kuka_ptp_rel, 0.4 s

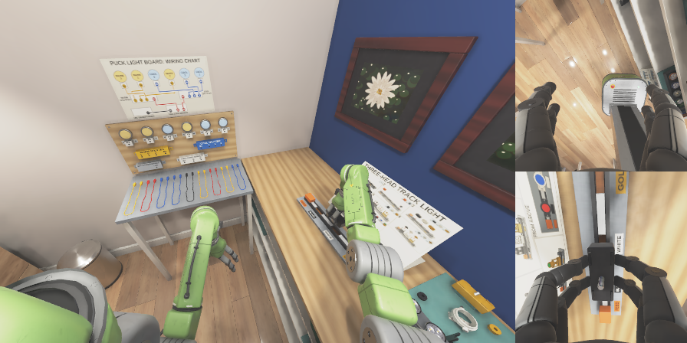R joints 2 41 27 35 133 125 11, 669 -240 121, 5 -6 -100, -53 84 -7, 29, tips 18 -21 145, 18 24 146, -18 24 146, -18 -21 146. L joints 8 -37 69 82 63 -151 144, 384 239 82, 1 1 -100, 0 -100 -1, 126, tips 18 74 147, 18 -74 147, -18 -74 147, -18 74 147. Torso joints 748. Base. Camera 106 11 768, 77 17 -61, 22 -98 0

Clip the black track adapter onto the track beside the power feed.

R: PTP_REL {A1 0.50, A2 -3.41, A3 3.48, A4 1.96, A5 -1.22, A6 2.45, A7 -2.02}
R: GRIP(14.1)
L: PTP_REL {A1 -0.58, A2 -2.36, A3 0.93, A4 2.04, A5 0.02, A6 -0.24, A7 0.71}
SET_base({forward 69.2, left 42.5, turn_left 0.14})
